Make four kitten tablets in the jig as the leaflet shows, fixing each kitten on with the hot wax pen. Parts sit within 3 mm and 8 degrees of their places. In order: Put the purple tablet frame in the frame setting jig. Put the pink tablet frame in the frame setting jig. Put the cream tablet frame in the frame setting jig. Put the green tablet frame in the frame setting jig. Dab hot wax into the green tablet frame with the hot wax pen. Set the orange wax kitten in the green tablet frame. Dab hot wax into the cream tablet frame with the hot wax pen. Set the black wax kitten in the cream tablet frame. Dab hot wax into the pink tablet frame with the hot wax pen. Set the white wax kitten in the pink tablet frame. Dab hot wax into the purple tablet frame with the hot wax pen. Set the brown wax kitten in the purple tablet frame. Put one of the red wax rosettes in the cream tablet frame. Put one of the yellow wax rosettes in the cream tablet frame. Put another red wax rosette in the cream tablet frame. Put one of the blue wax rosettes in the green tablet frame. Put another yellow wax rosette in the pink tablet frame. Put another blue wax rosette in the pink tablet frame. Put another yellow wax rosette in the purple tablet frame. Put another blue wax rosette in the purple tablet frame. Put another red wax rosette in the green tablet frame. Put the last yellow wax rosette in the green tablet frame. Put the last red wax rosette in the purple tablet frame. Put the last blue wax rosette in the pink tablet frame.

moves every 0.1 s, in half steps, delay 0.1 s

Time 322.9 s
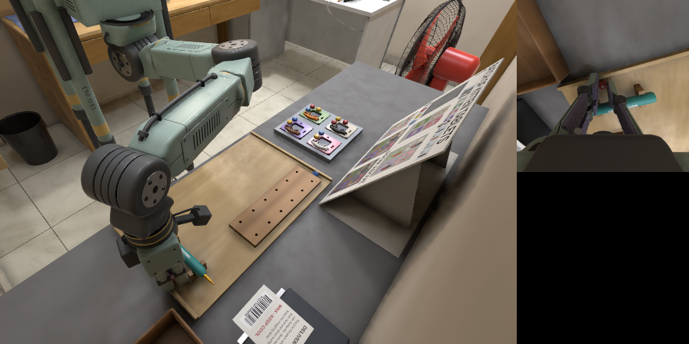C547 R467624305500600500448500586014e494571391

hold
R500496500
R500490500
R500480500e496484502
R501472502
R505468506500498500500
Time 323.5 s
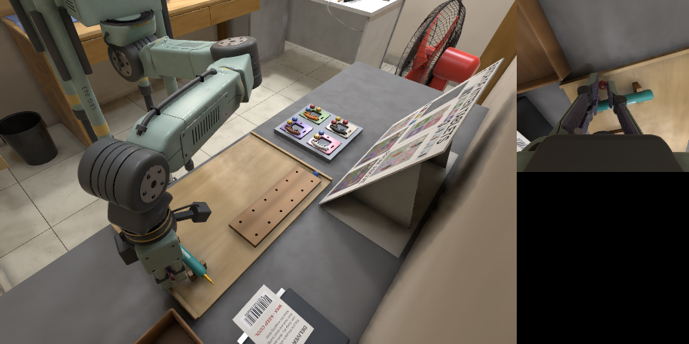C547 R467621305500600500448500586014e493570391

R510466515500494500500
R522468536500486500500
R533472555500476500500e528478555
R547480575503468501500e536478576
R551490584503464501500e538484584
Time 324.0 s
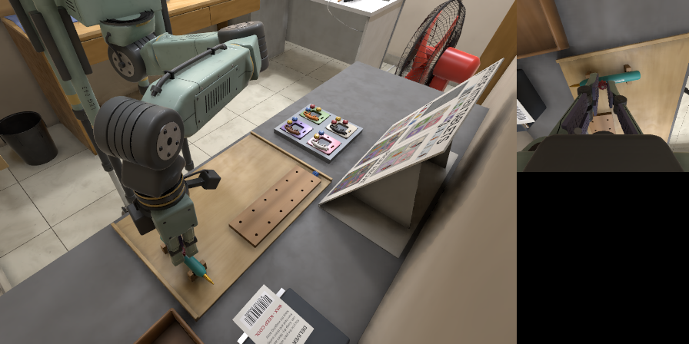C547 R473613314501600499437501578014e497565399

R554494590502462499500e536490589
R555494591502462499500e530490592
R555496593503462501500e524488597
R555496591503460501500e518486598
R555496591502460499500
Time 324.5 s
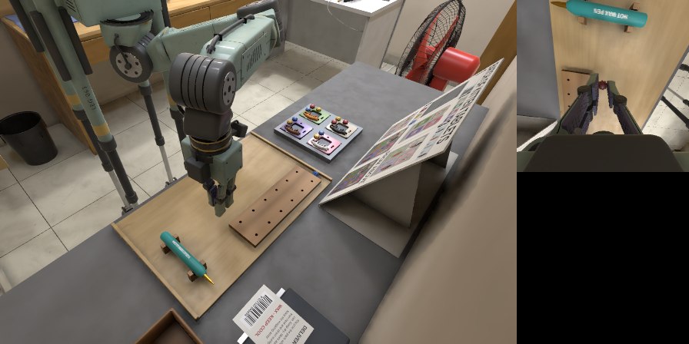C547 R487612338501600500415501552014e506562424

R555496593502460499500
R555496593502462499500e503494598
R555498591502462499500e495492596
R555500591502462499500e489494594
R557502592502460499500e486498591
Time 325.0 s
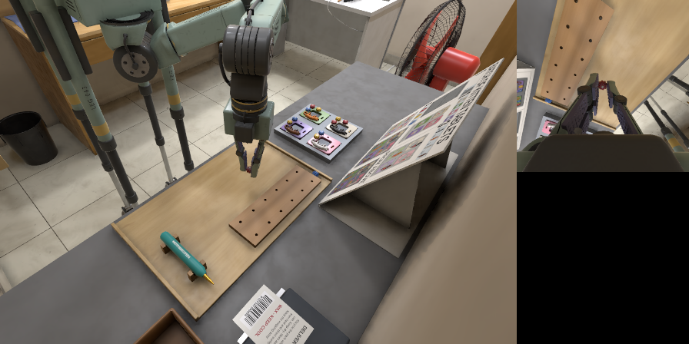C547 R502611363502600501402502518014e507560450

R557504592502460499500e482500588
R555506593500460500500e479502585
R554508590500462500500e474500581
R554510590501464497500
R555512591501462497500
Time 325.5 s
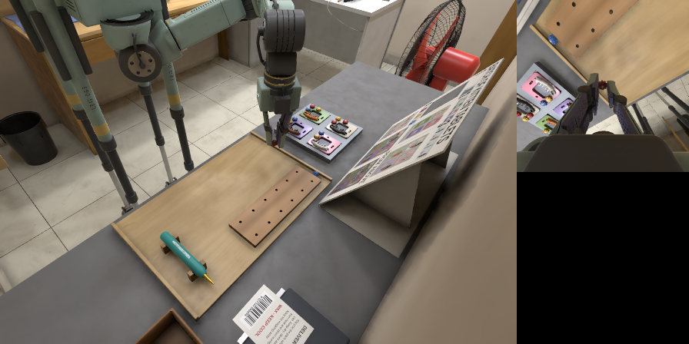C547 R517612387502600501402502482014e502560474

R555512591501460497500e469506566
R554512590502462499500e468504559
R554512590502462499500e468504555
R550514582499466498500e470506548
R544514574499470498500
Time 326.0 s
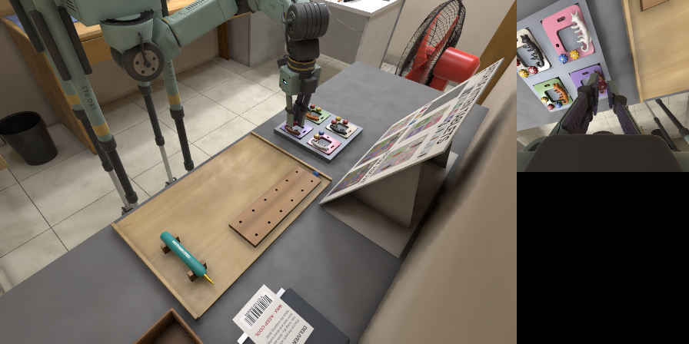C547 R531615412502600502414503449014e494562491

R532510553501476497500
R521504534502484499500
R509502514
hold
hold
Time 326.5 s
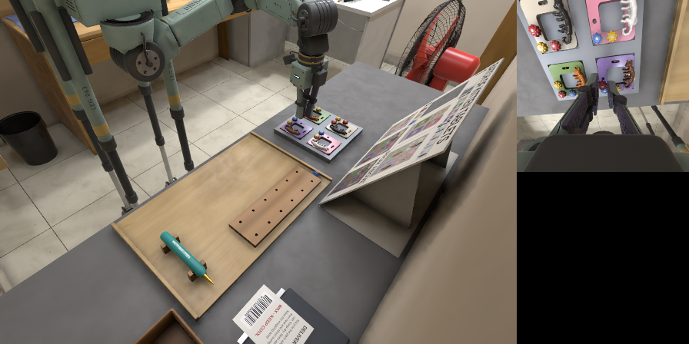C547 R538617422503600503423504436014e489564498

hold
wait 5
R500502500
R500506500500502500500
R500510500500504500500
R502514499500504500500
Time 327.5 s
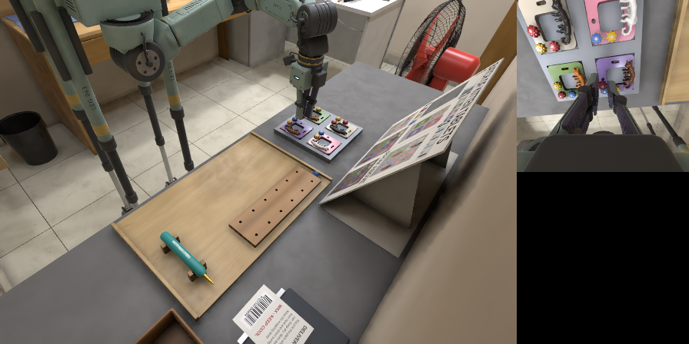C547 R537618422503600503422504437014e489564498

R502516499500504500500
R500514500
R499512498
R500510500
R500508500
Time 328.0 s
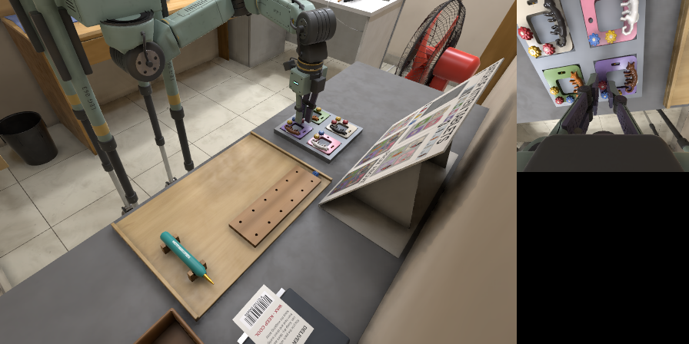C547 R538622422503600503421504439014e490566498

hold
R500502500
Re496492502
hold
hold
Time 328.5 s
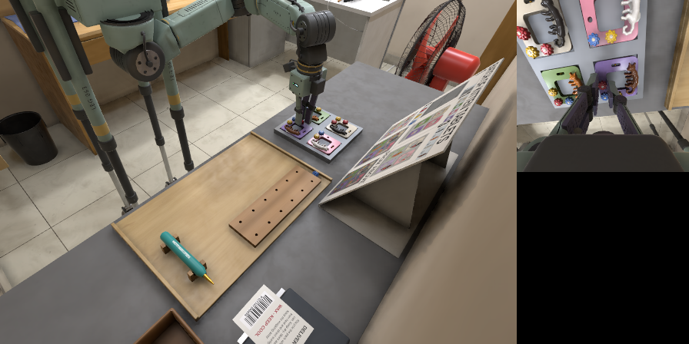C547 R538623422503600503421504439014e490566498

R500500500500500500510
R500500500500500500506
hold
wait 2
R500498500
R500494500
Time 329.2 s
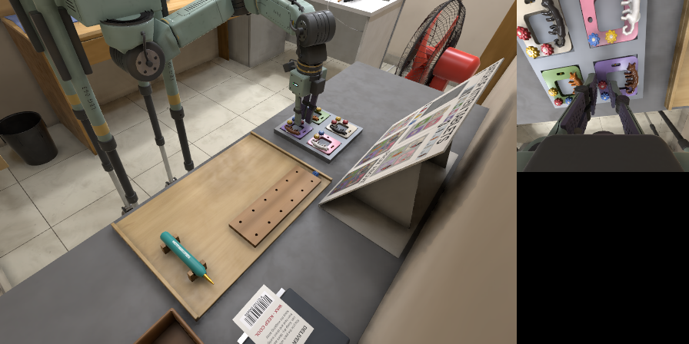C547 R538623422503600502421504439020e490566498

R500488500
R499484498500502500500
R500480491500508500500
R503480479500518500504
R505482455501536502500
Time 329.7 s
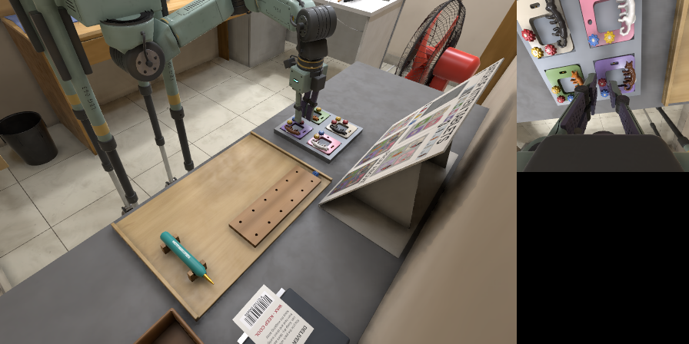C547 R538619421503600502420504441020e490565497

R508486437501554502500e536502450
R509488421501564502500e541504438
R509490416501570502500e543508431
R510496413499572503500e540510430
R509500416499572503500
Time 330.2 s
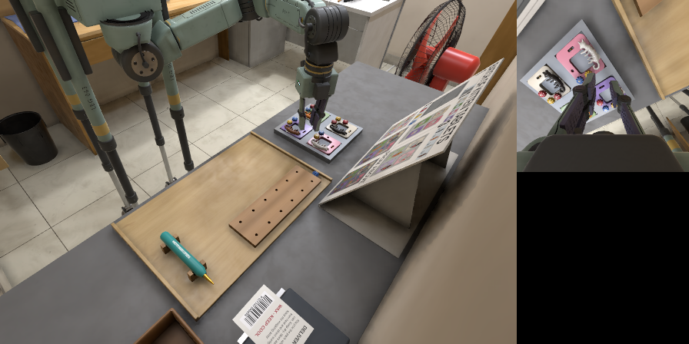C547 R540615404502600502401502486024e499566484

R509504416499572503500
R510510413498572501500
R510514418498568501500e524514429
R508514428500560500500
R506510446499546498500
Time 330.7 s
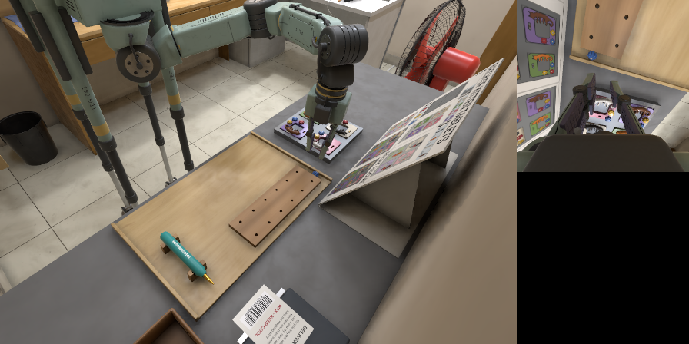C547 R542617382500600501413499549024e508570464

R504508467497528499500
R502504486497514499500
hold
hold
hold
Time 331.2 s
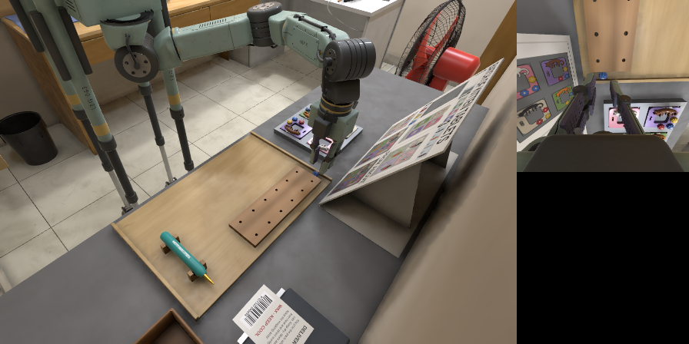C547 R543619373500600500428500569024e510572456

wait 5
R500500500500500500497
R500502500
R499506498500502500497
R499510498500504500500
R500516500
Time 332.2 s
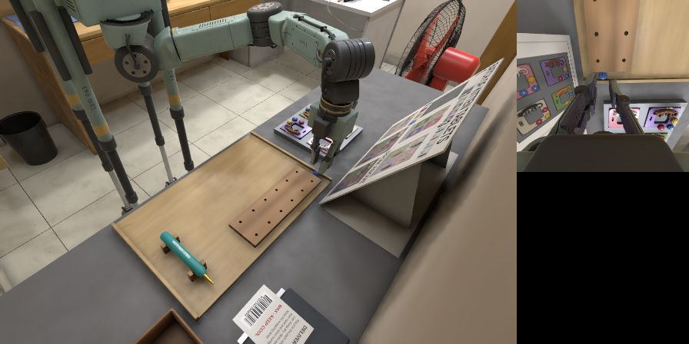C547 R543619373500600500428500569021e510573456

R500518500
R500518500
R500514500
R500510500
hold
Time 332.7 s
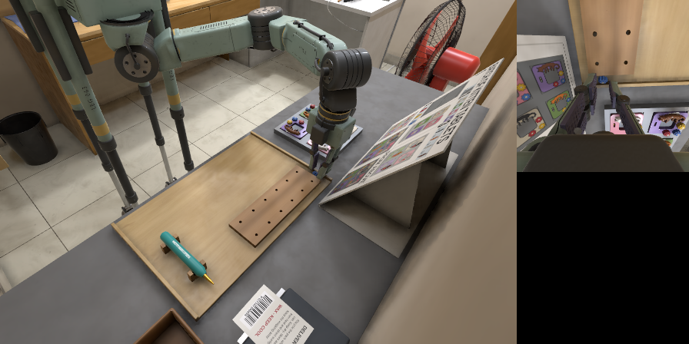C547 R543624373500600500429500570021e510575457

R500502500
hold
hold
R500500500500500500490
hold
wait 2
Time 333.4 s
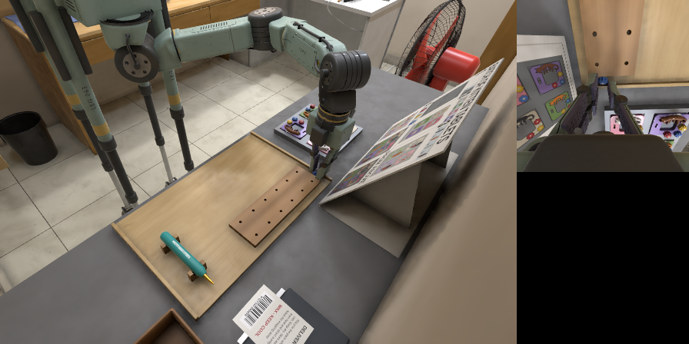C547 R543624373500600500429500570015e511575457

hold
R500500500500500500495
hold
hold
R500498500
R500494500
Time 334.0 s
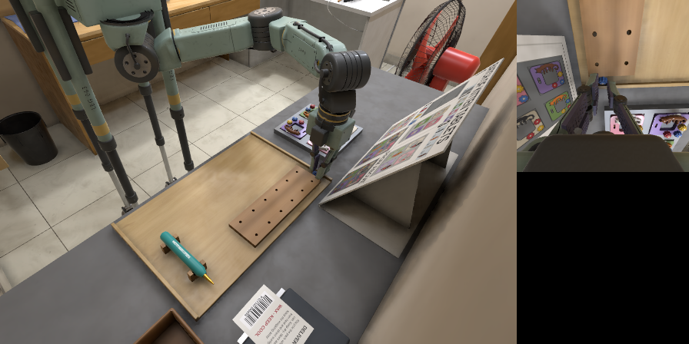C547 R543624373500600500429500570014e511575457

R500486500e497486499
R500482500
R494480496499500503500
R487484491
R478490486497500504500
